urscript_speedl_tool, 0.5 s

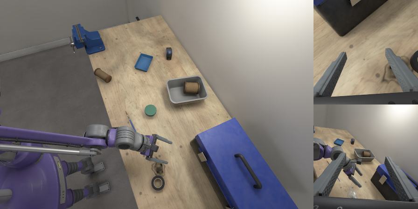R -69 399 -113, 31 15 94, 93 -28 -26, 80. L 75 721 94, 74 67 -13, -25 9 -96, 80. Camera 797, 3 90 43, 100 -3 0

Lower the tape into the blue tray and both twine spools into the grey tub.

speedl(in_tool([0.000, 0.000, 0.000, 0.00, 0.00, 0.00]), a=5) # right
rq_move(0) # right
speedl(in_tool([-0.034, 0.214, -0.016, -0.21, -0.07, -0.01]), a=5) # left
rq_move(0) # left
